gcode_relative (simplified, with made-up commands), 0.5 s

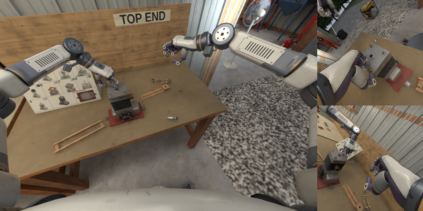R 633 -51 360, 21 45 -87, 37 78 50, 11, tips 18 29 107, 18 65 108, 6 44 74, -10 41 66, -21 39 59. L 603 263 217, 0 -1 -100, 4 100 -1, 14, tips 17 -26 107, 18 -66 108, 7 -44 66, -10 -42 57, -22 -41 52. Base. Head 0 50. Camera 127 0 635, 64 0 -77, 0 -100 0

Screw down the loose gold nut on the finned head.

T2 G91 G1 X0.7 Y1.4 Z3.4 A0.2 B-0.1 C30.6 S11.6
T2 M100 (thumb) 0.3 -1.8 -0.7
T2 M100 (index) -0.6 1.3 -0.5
T2 M100 (middle) 0.0 0.2 4.9
T2 M100 (ring) 0.1 1.1 5.0
T2 M100 (little) 0.1 0.6 5.5
